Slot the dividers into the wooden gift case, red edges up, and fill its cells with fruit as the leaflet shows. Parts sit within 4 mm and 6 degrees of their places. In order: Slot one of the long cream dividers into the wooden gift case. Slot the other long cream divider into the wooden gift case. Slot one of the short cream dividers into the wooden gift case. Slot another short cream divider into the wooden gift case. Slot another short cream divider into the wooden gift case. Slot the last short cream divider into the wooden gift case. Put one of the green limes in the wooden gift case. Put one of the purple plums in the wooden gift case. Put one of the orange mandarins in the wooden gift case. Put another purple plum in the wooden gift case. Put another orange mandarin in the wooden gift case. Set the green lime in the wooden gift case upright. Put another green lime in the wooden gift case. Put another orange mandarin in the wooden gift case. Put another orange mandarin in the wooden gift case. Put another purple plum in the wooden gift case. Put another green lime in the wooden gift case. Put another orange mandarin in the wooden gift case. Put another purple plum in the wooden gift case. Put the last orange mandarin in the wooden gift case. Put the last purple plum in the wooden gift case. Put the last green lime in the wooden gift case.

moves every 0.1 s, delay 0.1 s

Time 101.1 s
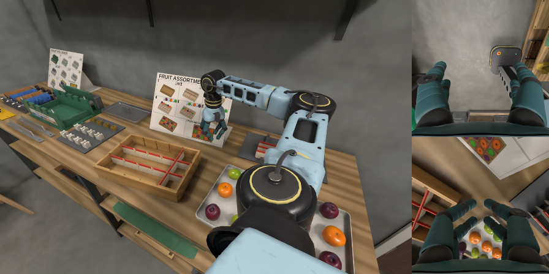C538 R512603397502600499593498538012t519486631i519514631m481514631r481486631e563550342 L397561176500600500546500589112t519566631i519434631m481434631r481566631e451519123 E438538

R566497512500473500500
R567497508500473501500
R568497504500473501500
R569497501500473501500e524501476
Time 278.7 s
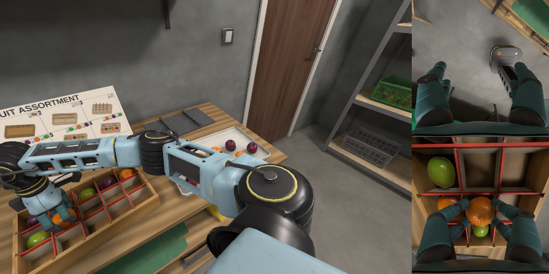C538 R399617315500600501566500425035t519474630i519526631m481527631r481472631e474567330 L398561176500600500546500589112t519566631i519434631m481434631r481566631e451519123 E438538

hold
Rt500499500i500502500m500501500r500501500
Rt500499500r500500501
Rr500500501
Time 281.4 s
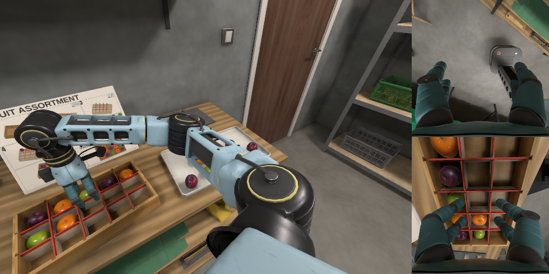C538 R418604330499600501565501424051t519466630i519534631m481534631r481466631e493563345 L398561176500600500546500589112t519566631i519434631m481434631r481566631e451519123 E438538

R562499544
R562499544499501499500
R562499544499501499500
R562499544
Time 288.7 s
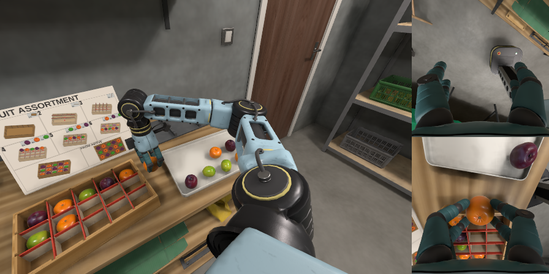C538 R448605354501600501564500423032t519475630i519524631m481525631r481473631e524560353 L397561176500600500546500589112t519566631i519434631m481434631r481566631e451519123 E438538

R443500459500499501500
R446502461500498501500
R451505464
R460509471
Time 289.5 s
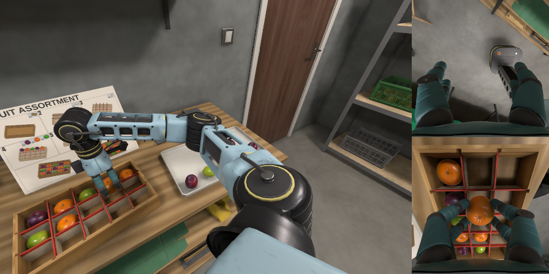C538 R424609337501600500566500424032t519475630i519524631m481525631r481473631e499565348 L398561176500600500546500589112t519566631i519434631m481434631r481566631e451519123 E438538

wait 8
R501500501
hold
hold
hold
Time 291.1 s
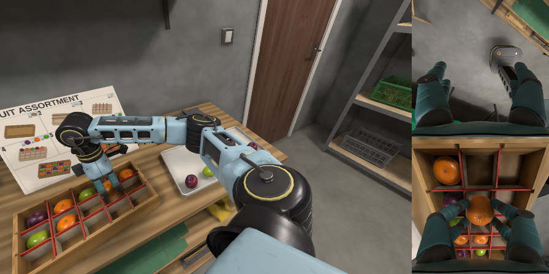C538 R424613337500600500566500424032t519475630i519524631m481525631r481473631e499567347 L398561176500600500546500589112t519566631i519434631m481434631r481566631e451519123 E438538

R502515500t500502500i500497500m500497500r500503500
R501508499t500499500i500501500m500501500r500499500
Rt500497500i500503500m500503500r500497500
hold
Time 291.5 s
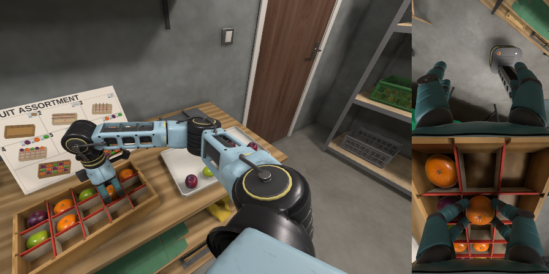C538 R424617337500600500566500424036t519473630i519526631m481527631r481471631e499568347 L398561176500600500546500589112t519566631i519434631m481434631r481566631e451519123 E438538

hold
Rt500499500i500502500m500502500r500501500
Rt500499500i500502500r500501500
Ri500502500r500500501
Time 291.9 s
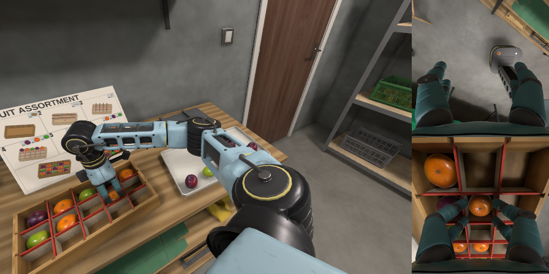C538 R424617337500600500566500424040t519472630i519528631m481529631r481471631e499568347 L398561176500600500546500589112t519566631i519434631m481434631r481566631e451519123 E438538

Rt500499500i500502500r500499500
Rt499499501
hold
hold
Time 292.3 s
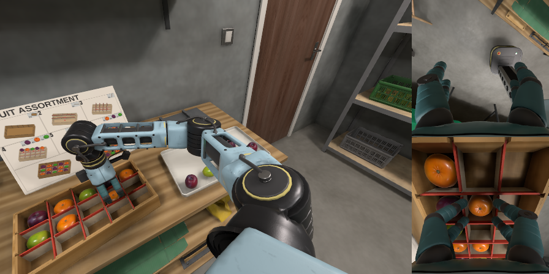C538 R424617337500600500566500424043t518470631i519530631m481529631r481470631e499568347 L398561176500600500546500589112t519566631i519434631m481434631r481566631e451519123 E438538

hold
R501487500
R502475501
R507465504499499500500
R514463508499496500500
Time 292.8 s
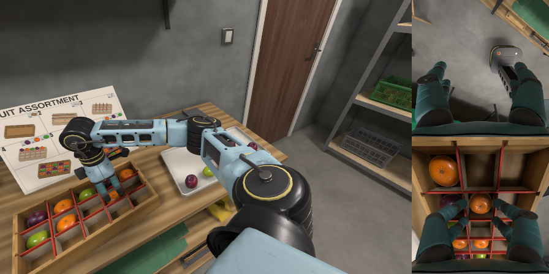C538 R424612337500600500566500425043t518470631i519530631m481529631r481470631e499567348 L398561176500600500546500589112t519566631i519434631m481434631r481566631e451519123 E438538

R528471517499490500500
R541480526500484500500
R553489533500480500500
R559494537500478500500
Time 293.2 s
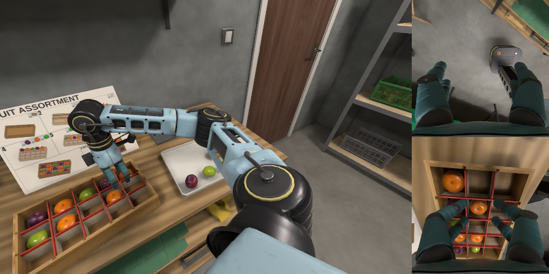C538 R434604344500600500575500434043t518470631i519530631m481529631r481470631e510563352 L398561176500600500546500589112t519566631i519434631m481434631r481566631e451519123 E438538

R561496538500477499500
R562498539500476499500
R562498539500476499500
R562498539500476499500
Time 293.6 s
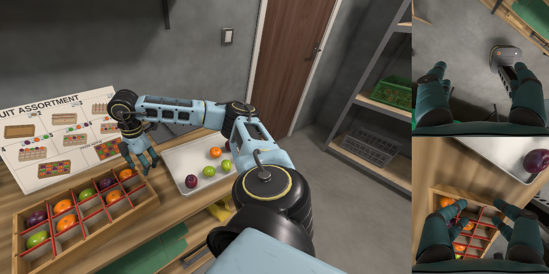C538 R452604356499600500589501455043t518470631i519530631m481529631r481470631e528559354 L398561176500600500546500589112t519566631i519434631m481434631r481566631e451519123 E438538

R562497538500476499500
R562497538500477499500
R562497539500477500500
R562497538500477499500
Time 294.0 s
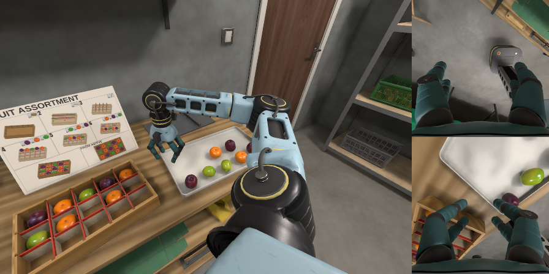C538 R473603370500600500598500481043t518470631i519530631m481529631r481470631e545553351 L397561176500600500546500589112t519566631i519434631m481434631r481566631e451519123 E438538

R562497538500476500500
R562497538500476499500
R562497538500476500500e532485482
R562497538500477500500
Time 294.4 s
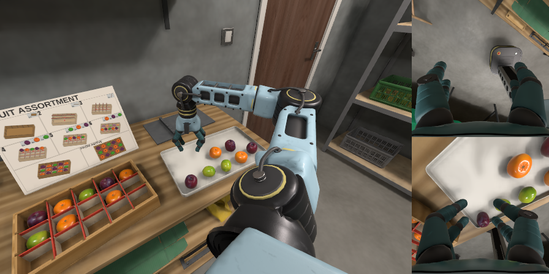C538 R490602381500600499600500504043t518470631i519530631m481529631r481470631e557547345 L397560176500600500546500589112t519566631i519434631m481434631r481566631e451519123 E438538

R562498539501477500500
R562498538501477500500
R562498538501476499500
R561499537501476499500
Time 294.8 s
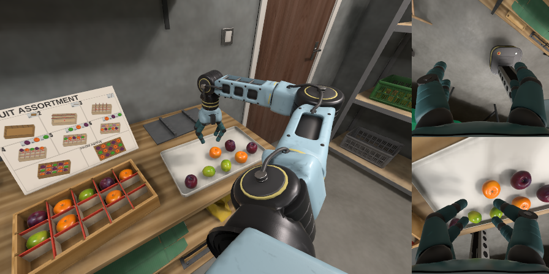C538 R508602393500600499596500528043t518470631i519530631m481529631r481470631e564544341 L397560176500600500546500589112t519566631i519434631m481434631r481566631e450519123 E438538

R556505535500479499500
R550513531501484500500
R539519523501490499500
R527520516
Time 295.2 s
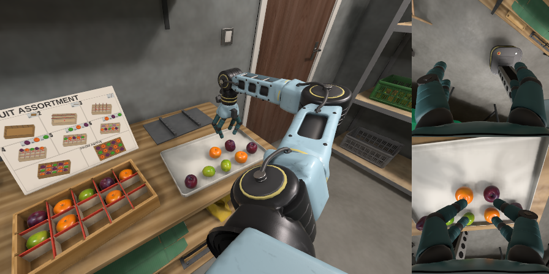C538 R524605403500600499589501546043t518470631i519530631m481529631r481470631e565543339 L397560176500600500546500589112t519566631i519434631m481434631r481566631e450519123 E438538

R516515509
hold
hold
hold
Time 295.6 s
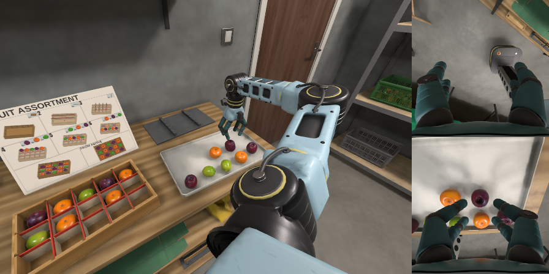C538 R528609406501600500588499548043t518470631i519530631m481529631r481470631e565543340 L397560176500600500546500589112t519566631i519434631m481434631r481566631e450519123 E438538

R501499499500500500500
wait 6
R499499498
hold
hold
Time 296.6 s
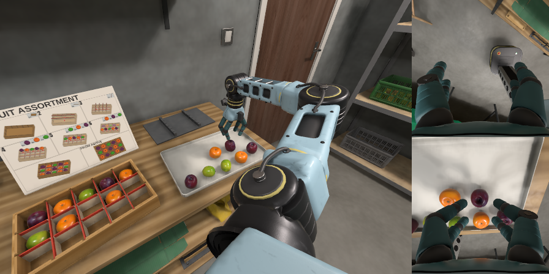C538 R528609406501600500588500548043t518470631i519530631m481529631r481470631e565543340 L397560176500600500546500589112t519566631i519434631m481434631r481566631e450519123 E438538

hold
hold
R500511499500497501500
R501523499500494501500
R501533499500493501500
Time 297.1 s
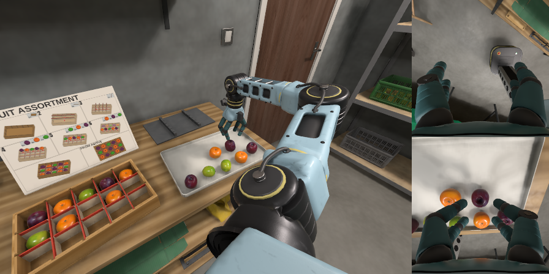C538 R528610406500600500587500549043t518470631i519530631m481529631r481470631e565543340 L397560176500600500546500589112t519566631i519434631m481434631r481566631e450519123 E438538

R501535500501494501500
R501531500
R501525499
R501516499
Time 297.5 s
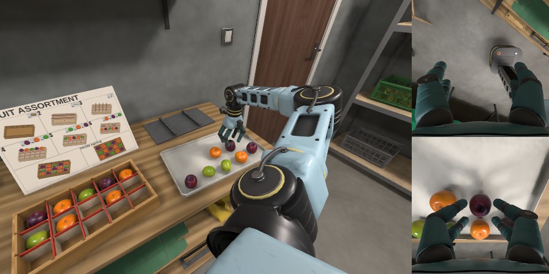C538 R528621406500600500584500554043t518470631i519530631m481529631r481470631e563545341 L397560176500600500546500589112t519566631i519434631m481434631r481566631e450519123 E438538

hold
R500503499
Rt500505500i500495500m500495500r500505500
hold
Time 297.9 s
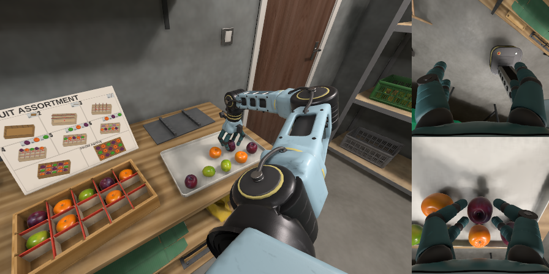C538 R528624406500600500584500554043t518470631i519530631m481529631r481470631e563545341 L397560176500600500546500589112t519566631i519434631m481434631r481566631e450519123 E438538

Rt500506500m500495500
R501499499t500506500i500495500m500495500r500505500
Rt500506500m500495500r500505500
Rt500500499i500501500m500500501r500505500
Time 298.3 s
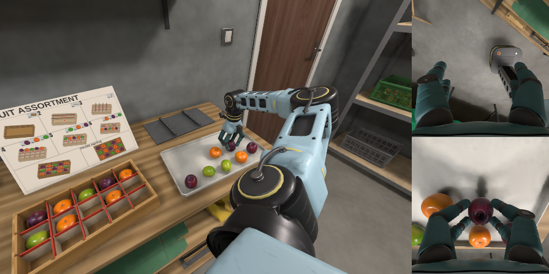C538 R528624406500600500584500554032t518477632i519525631m481524631r481475631e563545341 L397560176500600500546500589112t519566631i519434631m481434631r481566631e450519123 E438538

Rt500499499i500501500m500501500r500505500
Rr500505500
Rt500502500i500497500m500496499r500502500
Rt500506499i500492498m500490498r500506498
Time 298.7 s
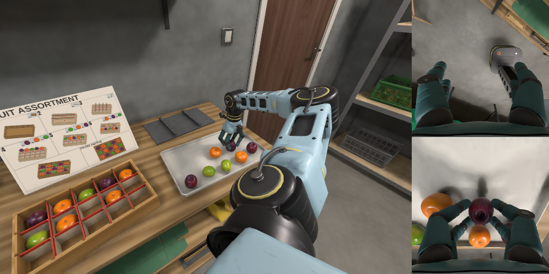C538 R528624406500600500584500554033t518476631i519526631m481525631r481480631e563545341 L397560176500600500546500589112t519566631i519434631m481434631r481566631e450519123 E438538

Rt500507498i500489497m500488497r500508497
Rr500509497
Ri500491498
Rt500505499i500492498
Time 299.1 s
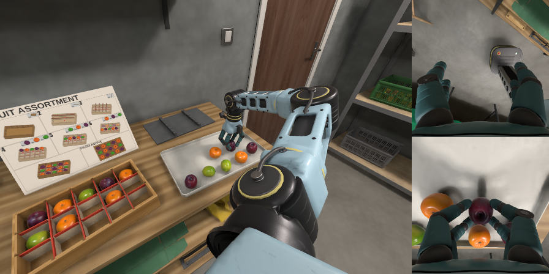C538 R528624406500600500584500554028t518479630i519523631m481522631r481481631e563545341 L397560176500600500546500589112t519566631i519434631m481434631r481566631e450519123 E438538

hold
hold
R500487499e503503499
R500474499
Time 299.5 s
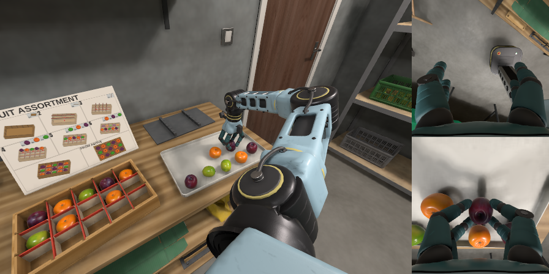C538 R528623406500600500584500554028t518479631i519523631m481521631r481481631e563545341 L397560176500600500546500589112t519566631i519434631m481434631r481566631e450519123 E438538

R500458499
R497448496
R485449488t500506499i500490498m500489497r500509497
R471456479499499500500t500507498i500489497m500488496r500511496
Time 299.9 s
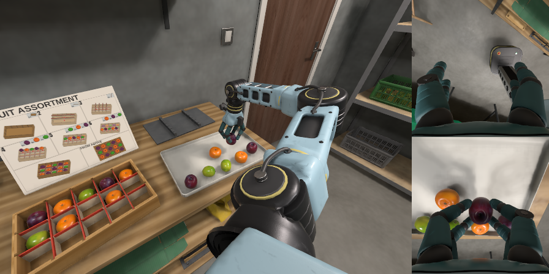C538 R527610405499600501584500554028t519479631i519523631m481521631r481481631e566544339 L397560176500600500546500589112t519566631i519434631m481434631r481566631e450519123 E438538

R456471470499498500500t500508498i500488497
R446484463m500488496
R440494459500498500500
R437498457500498500500
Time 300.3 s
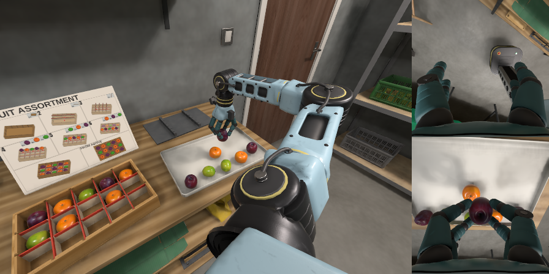C538 R512603395500600500583500556027t519480631i519523631m481521631r481481630e565543340 L397560176500600500546500589112t519566631i519434631m481434631r481566631e450519123 E438538

R436500456499497500500
R436500455
R436500455499497500500
R436500455
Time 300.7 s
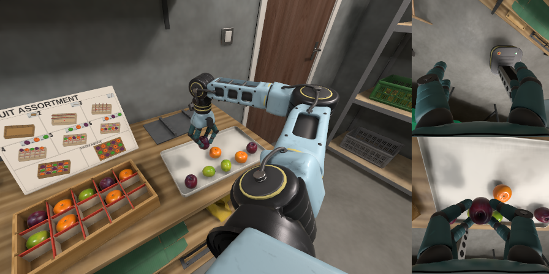C538 R492603382500600500582500558027t519480631i519523631m481521631r481481630e559546344 L397560176500600500546500589112t519566631i519434631m481434631r481566631e450519123 E438538

R437500456500498501500
R437500456500498501500
R437500456500498501500
R437500456500497501500e449522516
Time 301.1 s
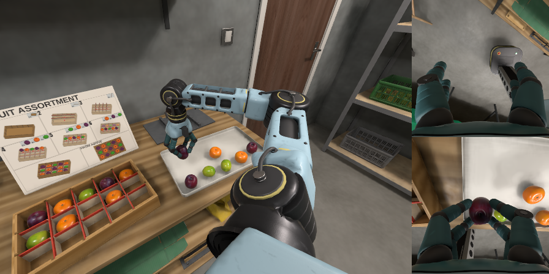C538 R473603368500600500580500560027t519480631i519523631m481521631r481481630e547552350 L397560176500600500546500589112t519566631i519434631m481434631r481566631e451519123 E438538

R437499456e443520513
R437499457500497500500e439519509
R436499456e436517505
R436500456500498500500e433515500
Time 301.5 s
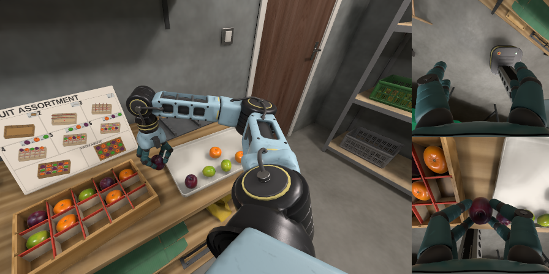C538 R453603355501600500579499562027t519480631i519522631m481521631r481481630e529559353 L397561176500600500546500589112t519566631i519434631m481434631r481566631e451519123 E438538

R437500456500498501500e433513495
R437500456500498501500e433510490
R437500456500497501500
R437500457
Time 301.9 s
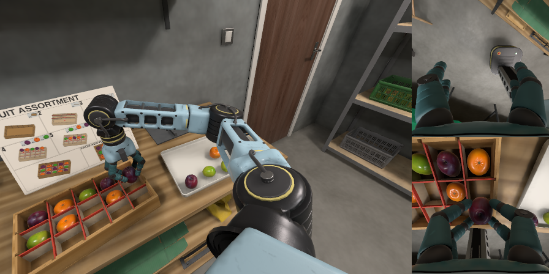C538 R433604342501600500577499563027t519480631i519522631m481521631r481481630e508562351 L398561176500600500546500589112t519566631i519434631m481434631r481566631e451519123 E438538

R440502458500497501500
R445504462
R456508468
R467511476
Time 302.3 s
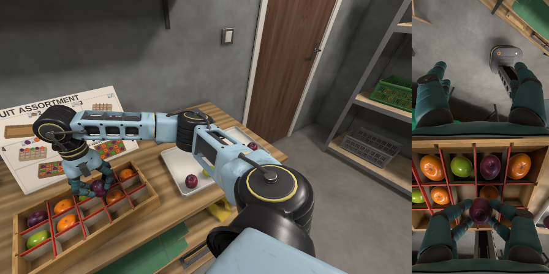C538 R416605330501600500576499565027t519480631i519522631m481521631r481481630e490563344 L398561176500600500546500589112t519566631i519434631m481434631r481566631e451519123 E438538

R481510486
R491506494
hold
hold
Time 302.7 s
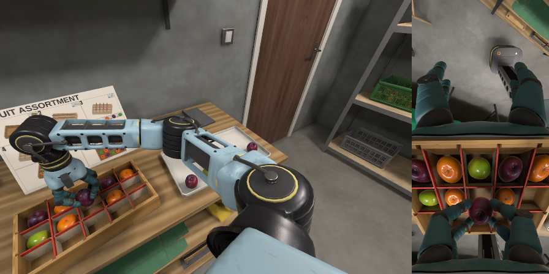C538 R411607326501600500576500565027t519480631i519522631m481521631r481481630e485564340 L398561176500600500546500589112t519566631i519434631m481434631r481566631e451519123 E438538

R501500500i501488496m501488496r501510497
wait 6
R502499501
hold
hold
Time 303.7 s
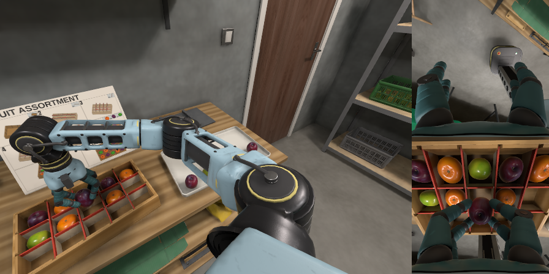C538 R411607326500600500576500565027t519480631i519522631m481521631r481481630e485564341 L398561176500600500546500589112t519566631i519434631m481434631r481566631e451519123 E438538

hold
hold
R503508500
R504516500
R504522501
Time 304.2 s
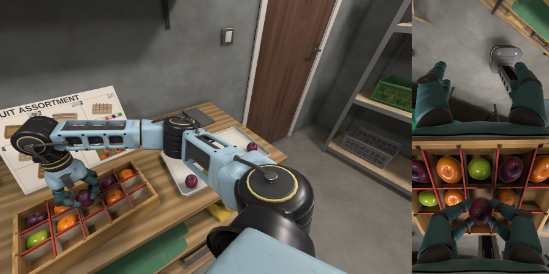C538 R411609326500600500576500565027t519480631i519522631m481521631r481481630e486565341 L398561176500600500546500589112t519566631i519434631m481434631r481566631e451519123 E438538

R503523501t499508497i501489496m501488496r501509497
R502521501
R501518500t500506498i501491497m501491497r501507498
R501512500t500502499i500497499m500497499r500502499
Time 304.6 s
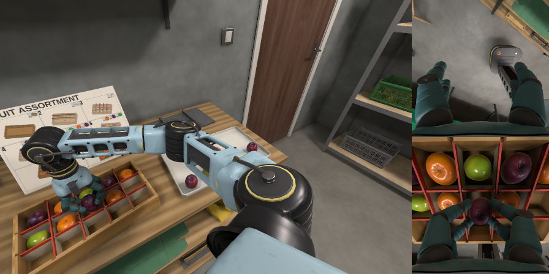C538 R411616326500600500576500565027t518480630i519522630m481521631r481481630e486567341 L398561176500600500546500589112t519566631i519434631m481434631r481566631e451519123 E438538

Rt500499500i500501500m500501500r500499500
Rt500497500i500503500m500503500r500497500
hold
hold
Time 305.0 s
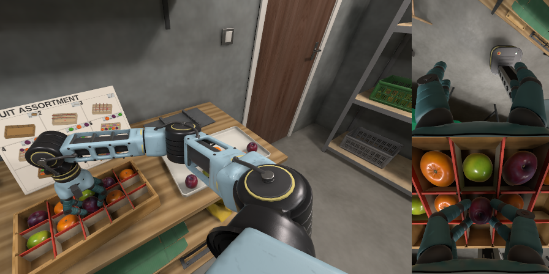C538 R411618326500600500576500565032t519477630i519525630m481523631r481479630e487568340 L398561176500600500546500589112t519566631i519434631m481434631r481566631e451519123 E438538

Rt500499500i500499500m500501500r500497500
Rm500501500
Rt500499500i500500501m500501500
Rt500499501r500498501
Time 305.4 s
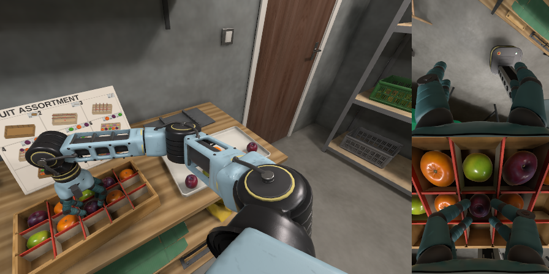C538 R411618326500600500576500565033t519476630i519525630m481524631r481476631e487568341 L398561176500600500546500589112t519566631i519434631m481434631r481566631e451519123 E438538

hold
Rm500501500
hold
hold
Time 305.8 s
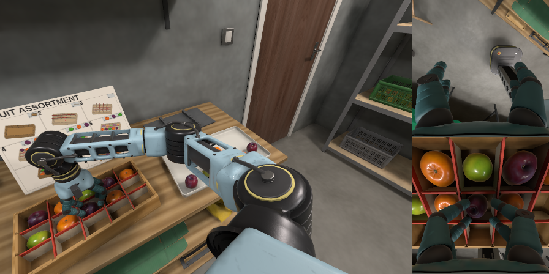C538 R411618326500600500576500565034t519475631i519525631m481525631r481475631e487568341 L398561176500600500546500589112t519566631i519434631m481434631r481566631e451519123 E438538

hold
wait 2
Rt500505500i500495500m500490500r500506500
R500499499
Rt500506500i500495500m500495500r500506500
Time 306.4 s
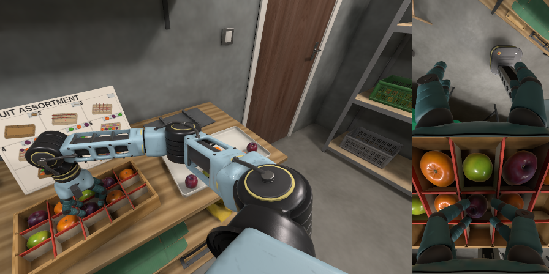C538 R411618326500600500576500565030t519477631i519523631m481522631r481477631e487568340 L398561176500600500546500589112t519566631i519434631m481434631r481566631e451519123 E438538

R499499498t500506500i500495500m500496500r500506500
R499500498t500505500i500495500r500505500
R498500498t500502499i500498499r500503499
R498500498t500503498i500494498m500494498r500506497
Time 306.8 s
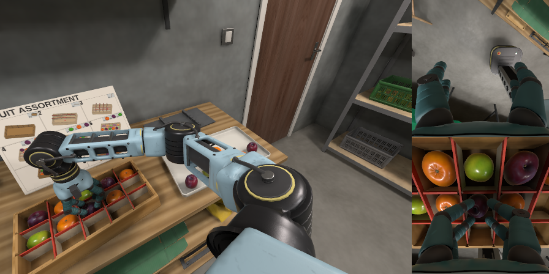C538 R411618326500600500576500565018t519484631i519518631m481516631r481483631e486568340 L398561176500600500546500589112t519566631i519434631m481434631r481566631e451519123 E438538

R499501498501500500500t500506498i500491497m500491497r500509497
R499502498t500505499i500492498
R500505499t500497501i500503501m500503501r500497501
R501506499t500499500i500499500m500500501r500501500
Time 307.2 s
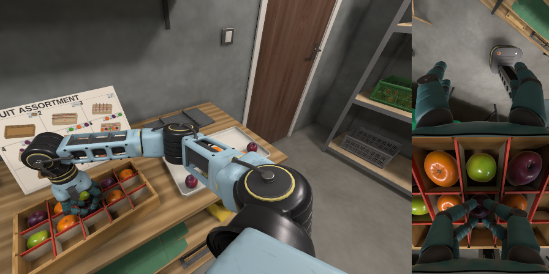C538 R410618325500600500576500565008t519488630i519512629m481510629r481489629e485568339 L398561176500600500546500589112t519566631i519434631m481434631r481566631e451519123 E438538

R501504500t500501499i500496499m500497499r500503499
R502501501i500494498
R503500503m500495498
R504500505
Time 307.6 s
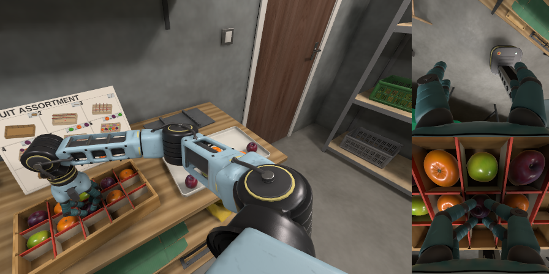C538 R410619325500600501576499565011t519486630i519514630m481511630r481488630e485568339 L398561176500600500546500589112t519566631i519434631m481434631r481566631e451519123 E438538

R504501506
R504502505
hold
Rt500502500
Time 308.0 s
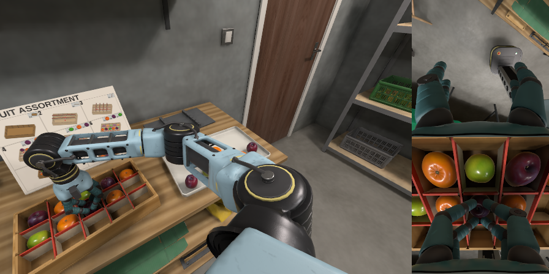C538 R410619326500600501576500565008t519487629i519511629m481508628r481490629e486568340 L398561176500600500546500589112t519566631i519434631m481434631r481566631e451519123 E438538

hold
hold
R502497501500500500500t500501500i500498500m500501501r500501500
R502494501t500496501i500503501m500507502r500495502
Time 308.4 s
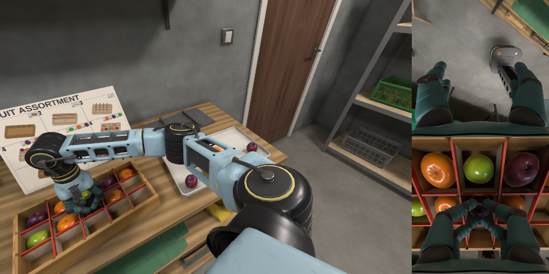C538 R411619327500600501576500565008t519487630i519512629m481507628r481491629e486568340 L398561176500600500546500589112t519566631i519434631m481434631r481566631e451519123 E438538

R502491500t500491501i500509501m500514502r500488502
R502489499t500490501i500512502m500515502r500486502
R502491499
hold
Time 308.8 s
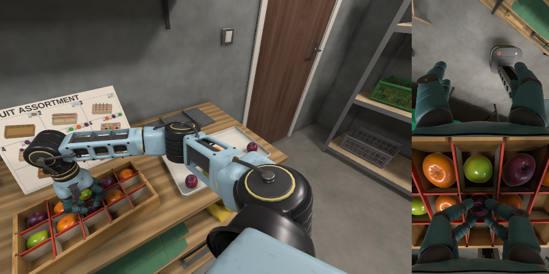C538 R411616326500600501576500565025t519479631i519520631m481519630r481480631e486567340 L398561176500600500546500589112t519566631i519434631m481434631r481566631e451519123 E438538

hold
hold
hold
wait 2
R502486500t500493500i500507500m500507500r500493500
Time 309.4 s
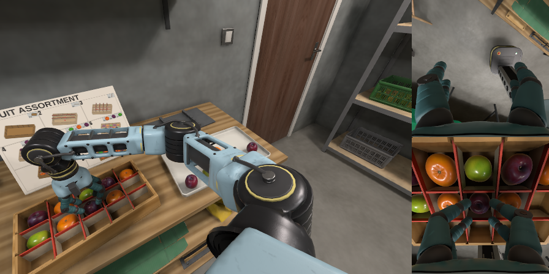C538 R411615326500600501576500565030t519477631i519523631m481523631r481477631e486567340 L398561176500600500546500589112t519566631i519434631m481434631r481566631e451519123 E438538

R504474501500499500500
R514466506500496500500
R527468511500492500500
R543477519500486500500
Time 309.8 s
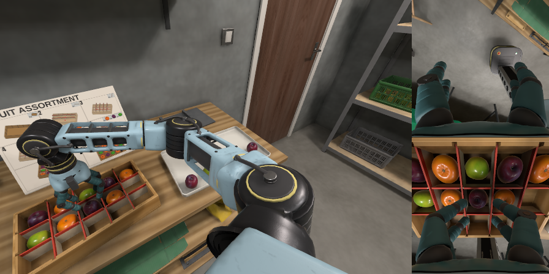C538 R414607328500600501573500568043t519470631i519529631m481529631r481470631e489564343 L398561176500600500546500589112t519566631i519434631m481434631r481566631e451519123 E438538

R557487525500482500500
R566495529499479499500
R570498530499478499500
R571499530499477499500
